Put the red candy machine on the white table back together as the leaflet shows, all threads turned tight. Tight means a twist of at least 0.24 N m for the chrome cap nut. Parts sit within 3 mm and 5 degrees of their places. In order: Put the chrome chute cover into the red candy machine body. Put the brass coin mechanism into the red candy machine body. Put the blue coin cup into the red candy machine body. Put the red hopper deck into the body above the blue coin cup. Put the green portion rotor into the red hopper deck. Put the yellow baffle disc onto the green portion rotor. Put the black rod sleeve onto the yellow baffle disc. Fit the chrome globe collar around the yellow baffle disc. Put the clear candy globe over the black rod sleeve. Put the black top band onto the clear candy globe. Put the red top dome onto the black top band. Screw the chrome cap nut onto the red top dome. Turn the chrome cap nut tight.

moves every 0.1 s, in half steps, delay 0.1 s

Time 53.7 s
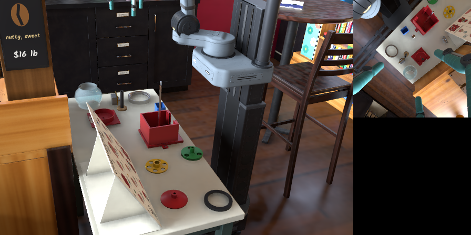C530 R462607640500600500536500407128e514551656

hold
R500506500
R500520500e500518500
R500532500e500536500
R500532500e499540498
R500522500e500526500
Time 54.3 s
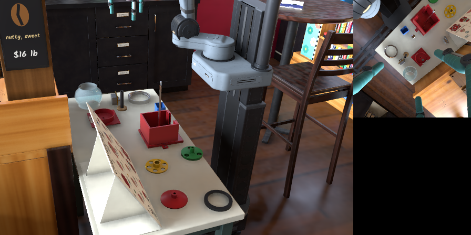C530 R462613640500600500536500407128e515557656

hold
hold
hold
hold
R499482498500500500460
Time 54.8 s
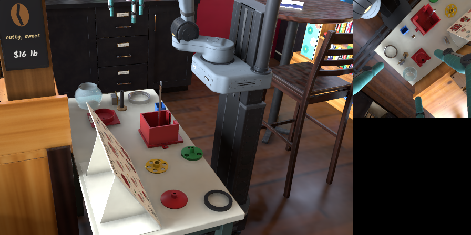C530 R462613640500600500536500407128e514558656

R499468496500500500460
R497476482500500500460
R494498469500502500460
R491532452499502498460
R490564440499502498460
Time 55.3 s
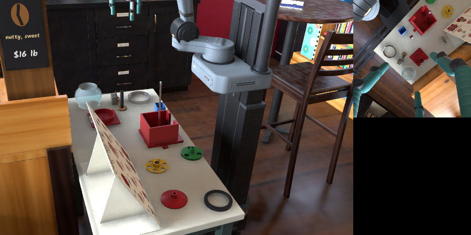C530 R460612634500600500535500406100e511558653

R489582436499502498460
R489588436497504500460
R489590436496504501460
R488592438496504501460
R488594438496506501460
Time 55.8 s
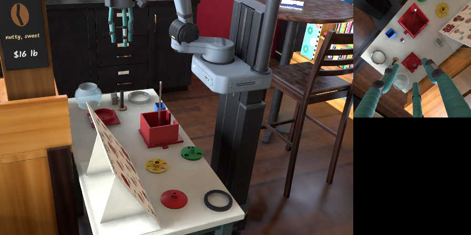C530 R456639615502600499532498405050e507559645

R488594438496506501468
R491594439496504501500
R490594440496504501500
R490594440494506502500
R488594441494506502500
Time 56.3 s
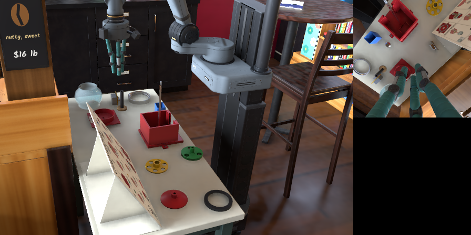C530 R453665599503600496527496404022e496563632

R489594443496504501500
R489596443496504501500
R490596440496504501500
R489594443496504501500
R489596443496504501500
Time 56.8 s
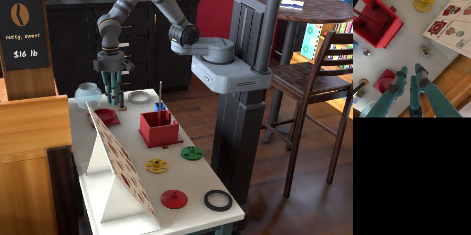C530 R450690583504600494523493403022e482575615

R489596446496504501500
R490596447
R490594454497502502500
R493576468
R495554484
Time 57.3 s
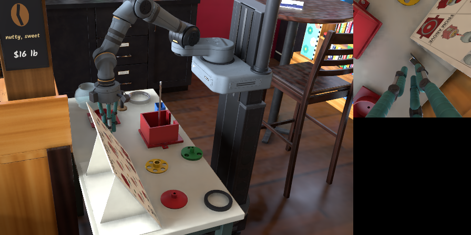C530 R448714572504600493521492403022e473593601

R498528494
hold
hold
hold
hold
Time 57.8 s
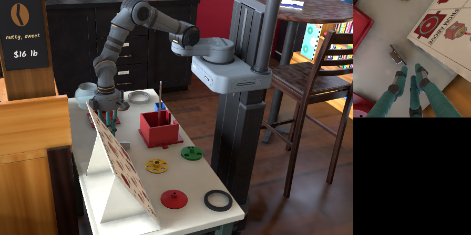C530 R448716571503600492521491403022e472596599

R502500519503502500500
R506500538503504500500
R512500549504508502500
R521500544507510502500
R534500515510510503500
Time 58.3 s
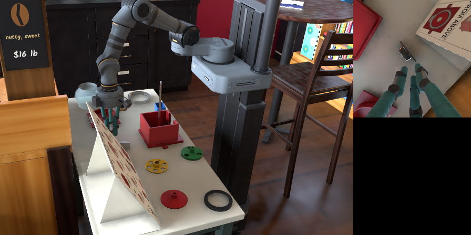C530 R452716581501600496515496401022e472592603

R540500480510508503500
R535500463507506502500
R526500465504506502500
R514500479
hold
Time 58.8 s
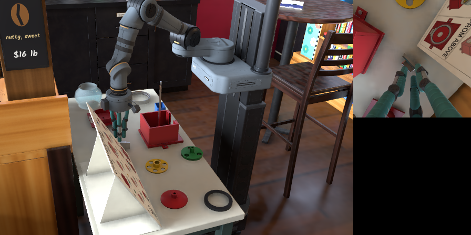C530 R459716574499600500510500401022e479591594

hold
hold
R504512505500500497500
R508524507500502497500
R506532505
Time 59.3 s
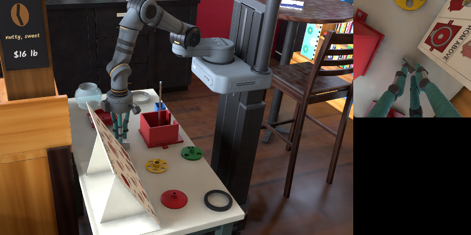C530 R460720575501600500510500400022e477593593

R502530503500500500478
R500520500
R502512499
hold
R503510500
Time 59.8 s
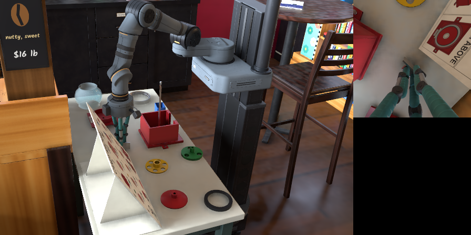C530 R460722575500600500510500400009e477596592

hold
hold
R503488500
R504464499499506498500
R509430496500516500500
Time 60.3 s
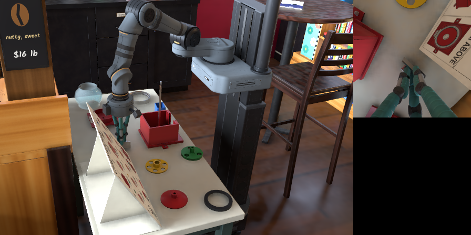C530 R460717574501600500506500400008e478593593

R521410491502526499500
R536406485502534499500e551434521
R554416482502542499500e560440520
R569430482502546499500
R582442483502548499500
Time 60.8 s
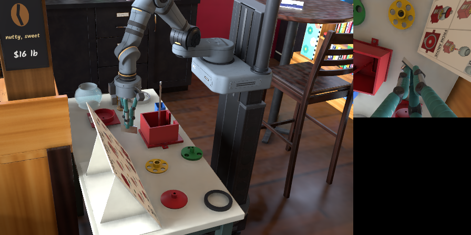C530 R474695571500600499470500405008e492576599

R591458491502550499500
R596472505502552499500
R595484523502552499500
R590494539502552499500
R578502556502552499500e536480531
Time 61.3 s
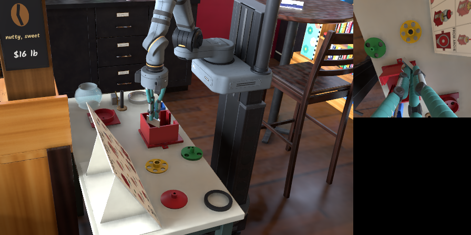C530 R499689576499600500429499430008e509565602

R566506570502548499500e524488545
R547510575500540497500e510496553
R533510573500532497500e503504560
R527512575500528497500e503508563
R520516583500526497500e502510569
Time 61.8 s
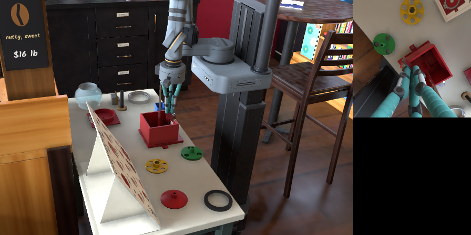C530 R510692596499600500409499458008e514564616

R513520580500520497500e506514564
R508524557500510497500e502520536
R503524530e498518511
R500516510
hold
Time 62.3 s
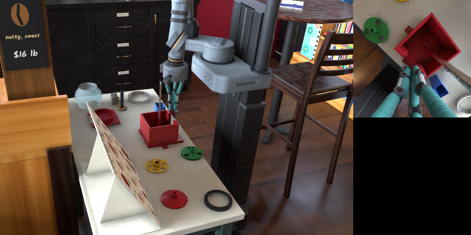C530 R511697606500600500407500464008e514568624

hold
R499502498
R500506497
R500510497e502510499
R500514497e502512499
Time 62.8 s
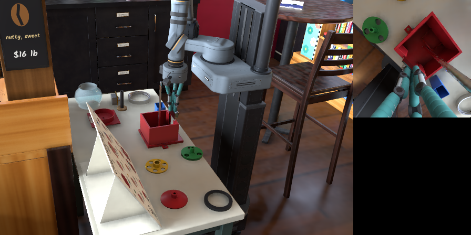C530 R511699606500600500407500464008e514569624

R501524502e501522494
R500536500e499530486
R500552500e499544478
R500562500e500554480
R501564502
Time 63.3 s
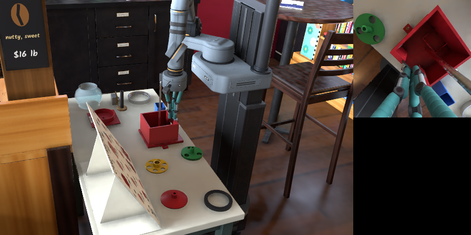C530 R511711606500600500407500464008e514580618

R498556501
R500538500
R500522500
R500508500
hold
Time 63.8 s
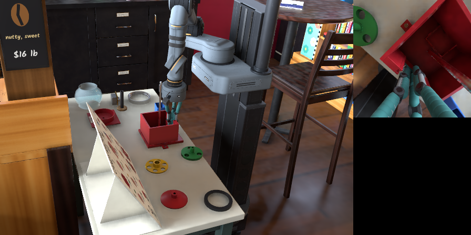C530 R511719606500600500407500464008e513588615

hold
R500508500498500501510
R500508500498500501508
hold
hold
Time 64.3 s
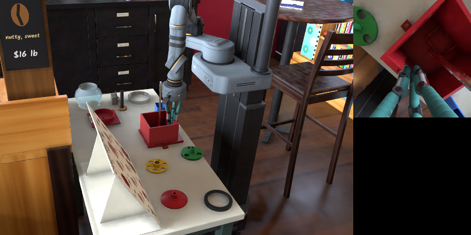C530 R511719606500600500407500464015e514588615

hold
hold
R498486501
R500460500
R500430500
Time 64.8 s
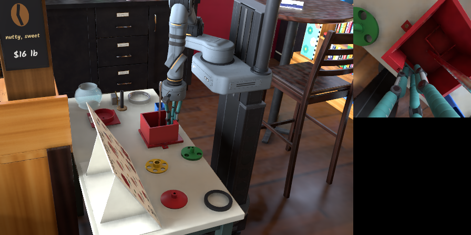C530 R511715606500600499407500464016e514584617

R498416501
R487430512
R471454527502502499506e473452518
R448472550e463468538
R428482564e468488577
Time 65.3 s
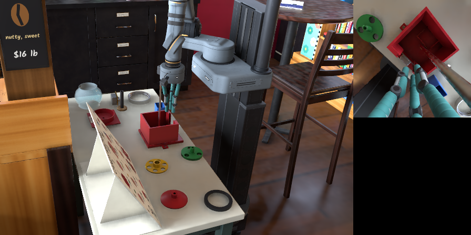C530 R505699611500600499406500465022e511570629

R422486582501502502500e473500591
R419486585e481504590
R416492581501502502500e479506581
R415494580501504502500
R416494581501504502500
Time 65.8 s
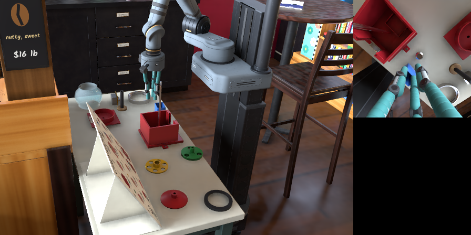C530 R481696636501600499406500467022e503571652

R416494581501504502500
R417498583501504502500
R416500581
R416502581502504503500
R418506580
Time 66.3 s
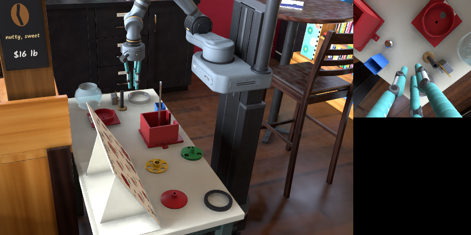C530 R459696658500600499405500470022e492574667

R418514580
R421526575503502500500
R438544560
R456558541502502503500
R476560518
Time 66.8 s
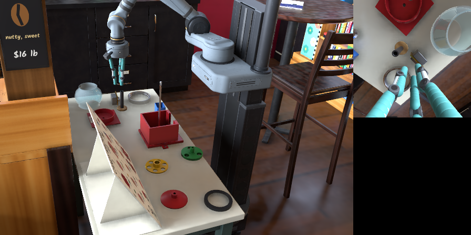C530 R443705674501600500404501472022e478585677

R491552504
R496530498
Re504510499
hold
hold
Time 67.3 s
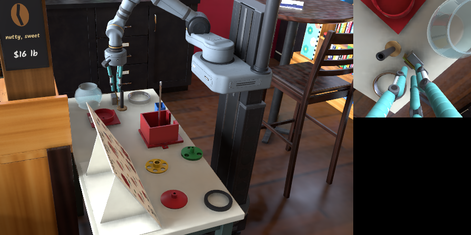C530 R442712675500600500404500472022e476590677

R501510494
R503524490499498498500
R504530492
R502530499498500501478
R500520500
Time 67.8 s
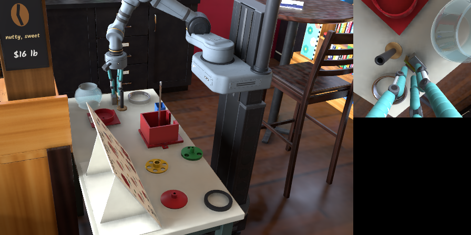C530 R443717674500600500404500471021e473594676

hold
hold
R500502500
hold
hold
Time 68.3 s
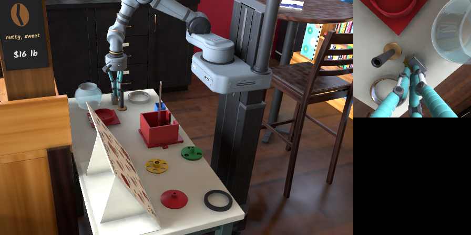C530 R442718674500600499404499471009e473595676

R500478500
R500450500
R500418497
R505394496
R507382492500498500500
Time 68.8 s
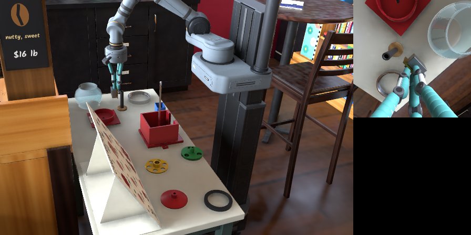C530 R443702673499600499404499471009e480583676

R510382487
R519386478500498497500
R527388472
R537392462
R544398456
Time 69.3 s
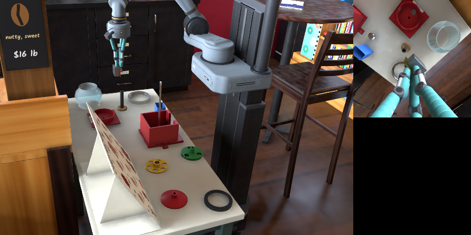C530 R450668666499600499405499470009e499566674

R550404450499498498500
R553408444
R560412440500498497500
R563416437500498497500
R565422433
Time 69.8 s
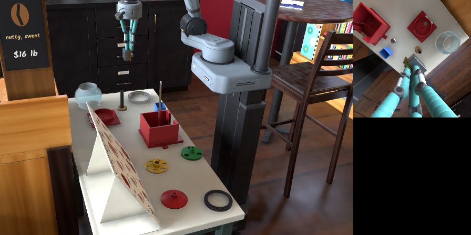C530 R466644651499600500405499469009e518559671

R566424432499498498500
R570428430
R571432428500498497500e519500505
R574440426500496497500
R577446423
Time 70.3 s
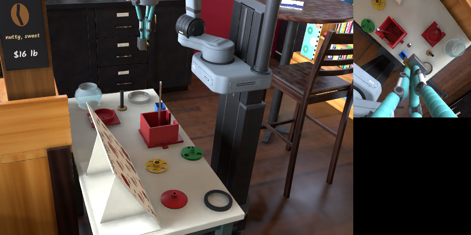C530 R483628634499600500406499467009e527558672

R579456419
R581470418
R579496422500498497500
R572524430
R558560444498498497500
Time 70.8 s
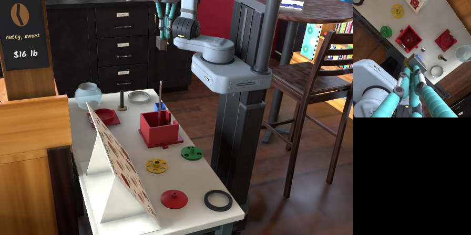C530 R504626612499600500406499466009e523558667

R544586456e499498478
R533604470
R527614482496498498500
R515616486
R507616490
